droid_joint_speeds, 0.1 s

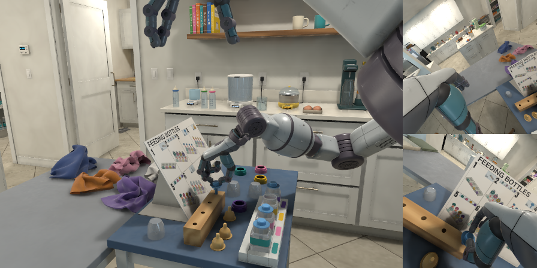R joints 62 34 -35 105 26 -86 39, 781 -192 98, 0 0 -100, 100 -4 0, 8, tips 24 37 134, 27 74 136, 9 56 79. L joints 121 46 -56 104 72 -104 49, 716 213 567, 0 0 -100, -100 0 0, 119, tips 22 14 152, 30 -130 154, 6 -130 154. Torso joints 465. Base. Camera 529 785 535, 29 -93 -25, -96 -29 -2

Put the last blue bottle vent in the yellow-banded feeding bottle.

[0.13, -0.01, 0.06, 0.09, 0.09, -0.21, -0.02, 1.00, 0.000, 0.000, 0.000, 0.000, 0.000, 0.000, 0.000, 0.000, 0.000, 0.00, 0.00, 0.00, 0.00, 0.00, 0.00, 0.00, 0.00, 0.000, 0.000, 0.000, 0.000, 0.000, 0.000, 0.000, 0.000, 0.000, 0.000, 0.000, 0.000, 0.00]
